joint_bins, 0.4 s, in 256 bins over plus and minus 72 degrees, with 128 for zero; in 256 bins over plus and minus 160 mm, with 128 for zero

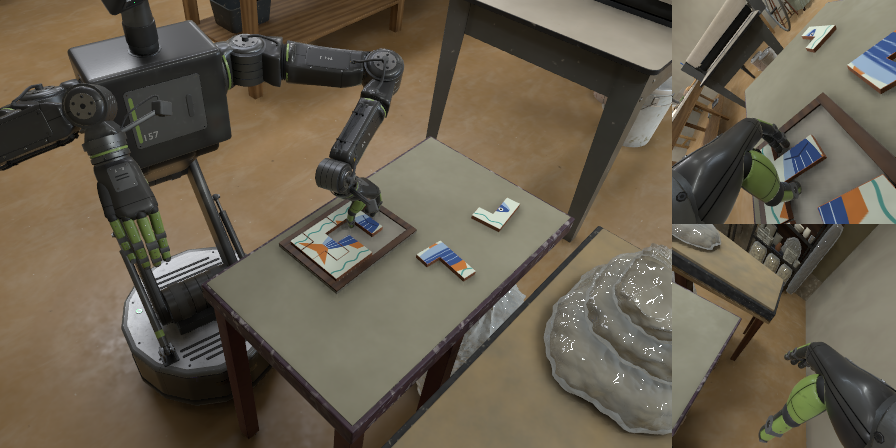R joints 112 47 -79 117 -99 94 -111, 448 -157 315, 0 0 -100, 100 0 0, 96, tips 15 -12 123, 21 106 124, 4 106 125, -13 107 122, -28 104 102. L joints 88 58 -110 115 72 -108 161, 359 351 24, -8 -1 -100, 21 -98 0, 51, tips 15 -12 124, 24 -78 125, 6 -78 125, -10 -41 58, -22 -41 52. Torso joints 334. Base. Camera 1149 -254 1006, -58 39 -71, 53 85 3

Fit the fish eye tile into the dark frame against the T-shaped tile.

128 128 128 128 128 128 128 255 128 128 128 128 128 128 128 128 128 128 128 128 128 128 128 128 128 128 128 128 128 128 146 128 126 128 128 128 128 128 128 128 128 128 132 129 129 130 128 128 128 128
